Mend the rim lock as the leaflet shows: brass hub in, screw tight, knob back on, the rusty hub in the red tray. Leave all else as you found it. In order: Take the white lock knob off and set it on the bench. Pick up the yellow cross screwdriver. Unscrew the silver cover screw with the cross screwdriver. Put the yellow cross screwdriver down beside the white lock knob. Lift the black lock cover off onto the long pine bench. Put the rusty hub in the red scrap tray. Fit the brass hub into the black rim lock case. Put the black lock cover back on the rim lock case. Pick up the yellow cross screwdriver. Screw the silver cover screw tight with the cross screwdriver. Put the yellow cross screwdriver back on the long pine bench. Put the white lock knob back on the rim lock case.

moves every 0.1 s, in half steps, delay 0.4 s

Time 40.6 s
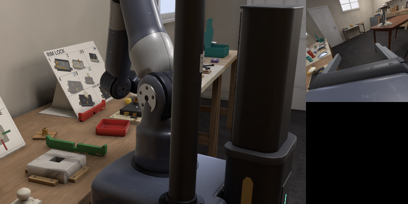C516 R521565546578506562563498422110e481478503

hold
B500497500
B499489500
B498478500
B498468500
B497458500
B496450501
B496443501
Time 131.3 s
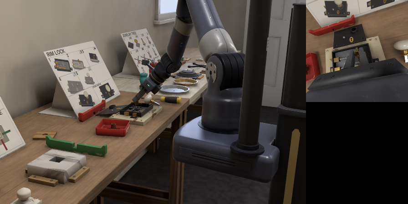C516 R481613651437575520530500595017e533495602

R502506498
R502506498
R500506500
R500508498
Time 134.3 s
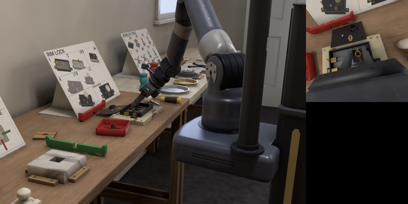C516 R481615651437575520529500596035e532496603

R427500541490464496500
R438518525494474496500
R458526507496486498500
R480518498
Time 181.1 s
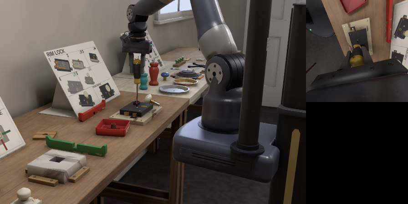C516 R485580635500600501403500524033e529479576

R502474500498504504500
R504450504494510512500
R514454522486522526500
R525474542479534538500
R533502558475540546500
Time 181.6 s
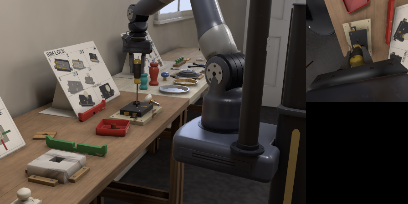C516 R485580635500600500402500522033e529479577

R539520563475542548500
R541530569475544546500
R543536571475542546500
R545544573475542546500
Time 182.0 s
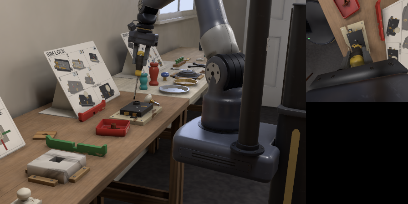C516 R487572639482598492408486538033e535478578

R545550575475542548500
R545554577475542548500
R547556579475544546500
R547558577475542546500
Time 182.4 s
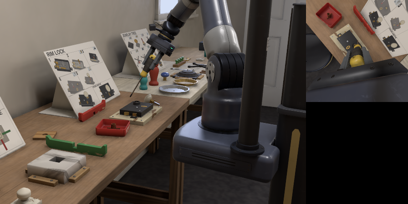C516 R495578654445582486434468568033e544485593

R545564575475542546500
R545568573475542546500
R545572571475542546500
R541578563477540544500
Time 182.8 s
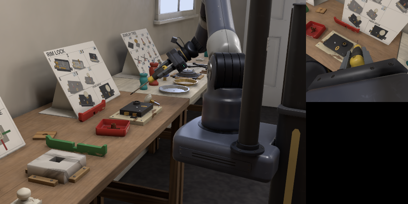C516 R507591674414552497477468592033e558506616

R533578552479536540500
R518570534482528530500
R506554514490516518500
R498530502
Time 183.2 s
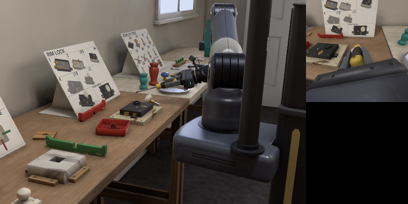C516 R516604689404524515511483598033e566525625

R498510498498502502500
R498498498
hold
hold
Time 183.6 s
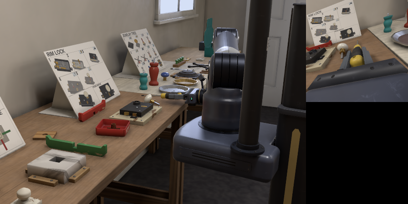C516 R521619697406506533533499594033e569546630

R496498498
R494498496500498500500
R496502496
R498506498
R500508498
